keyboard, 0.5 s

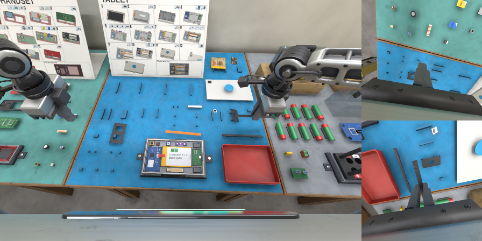R 253 447 301, 0 100 0, 3 0 100, 9. L -339 406 266, 0 100 0, 0 0 100, 0. Base. Head 0 58. Camera 518, 0 85 53, 100 0 0

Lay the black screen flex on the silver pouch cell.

R> a1 w1 x1 L> a2 s1 B 0 0 -1.3
